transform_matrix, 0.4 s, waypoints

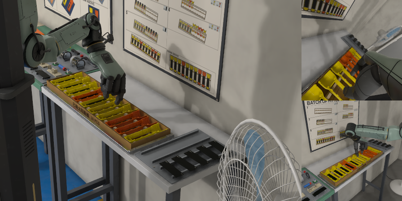R 369 -137 70, -8 3 -100, -43 -90 1, 24, tips 21 27 149, 20 86 150, 8 53 80, -13 50 71. Base. Camera -1048 -806 870, 83 31 -46, 36 -93 2
matrix: 0.902 -0.426 -0.076 0.369 -0.425 -0.905 0.029 -0.137 -0.081 0.006 -0.997 0.070; gripper: 0.024; thumb: 0.021 0.027 0.149; index: 0.020 0.086 0.150; middle: 0.008 0.053 0.080; ring: -0.013 0.050 0.071
base: 0.000 0.000 0.000

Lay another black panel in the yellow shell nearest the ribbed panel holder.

matrix: 0.933 -0.351 -0.080 0.353 -0.351 -0.936 0.009 -0.156 -0.078 0.019 -0.997 0.076; thumb: 0.020 0.027 0.149; index: 0.020 0.085 0.150; middle: 0.008 0.053 0.087; ring: -0.013 0.049 0.079
